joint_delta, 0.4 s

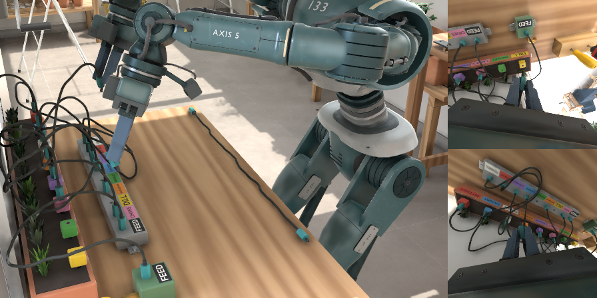R joints 109 27 -99 91 87 -70 26, 567 -68 241, 44 14 -89, -61 77 -18, 14. L joints 110 44 -102 78 82 -79 13, 622 314 256, 42 15 -89, 30 91 29, 14. Torso joints 359. Base. Camera 767 1131 688, -33 -82 -46, -93 37 0

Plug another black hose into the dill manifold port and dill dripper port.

R452386492446373607705486 L466477520412466611592486
